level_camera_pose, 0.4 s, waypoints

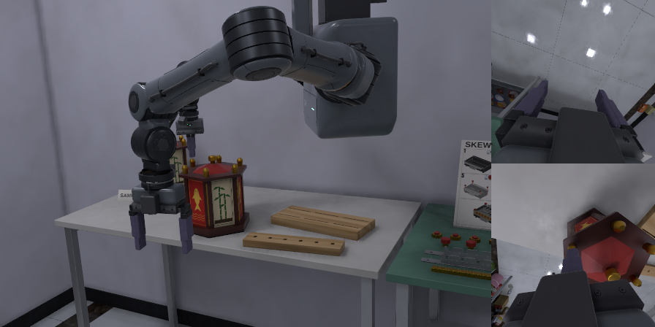R -212 373 1816, 0 100 0, 100 0 3, 0. L -187 385 980, 0 100 0, -95 0 32, 94. Base. Camera 628, -1 23 97, 100 5 0
R447593704500600500600500503000 L453596495500600500405500532094 B500500500

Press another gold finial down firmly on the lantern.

R447595704500600500600500503000
